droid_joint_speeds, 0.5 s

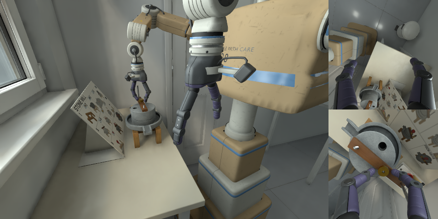R joints 119 41 -129 111 -64 13 -147, 370 -319 202, -1 0 -100, 55 -84 0, 38, tips 0 -28 146, 0 27 146. L joints 124 17 -112 105 -70 28 14, 369 159 297, 0 0 -100, 95 30 0, 126, tips 0 73 146, 0 -72 147. Torso joints 577. Base. Camera 560 390 469, -37 -83 -42, -91 42 -3

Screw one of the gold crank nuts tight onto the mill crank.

[0.00, 0.00, 0.00, 0.00, 0.00, 0.00, -0.02, 0.77, 0.000, 0.010, 0.000, 0.000, -0.007, 0.000, 0.00, 0.00, 0.00, 0.00, 0.00, 0.00, 0.00, 0.00, 0.000, 0.000, 0.000, 0.000, 0.000, 0.000, 0.000, 0.000, 0.000, 0.000]
